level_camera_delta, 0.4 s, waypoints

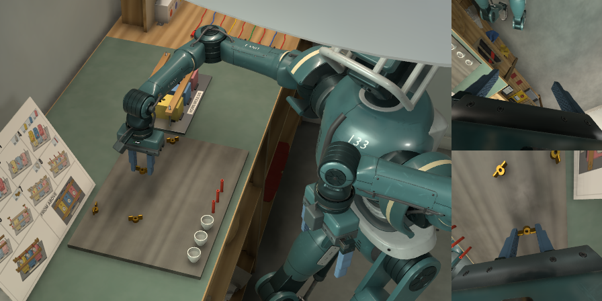R -173 1251 1334, 0 100 -1, -96 0 29, 35. L 216 991 855, 0 100 0, 42 0 -91, 110. Base. Camera 1336, 2 66 75, 100 -4 0

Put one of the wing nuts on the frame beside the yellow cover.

R481482639501498500465 L500500500500500500500 B500500500
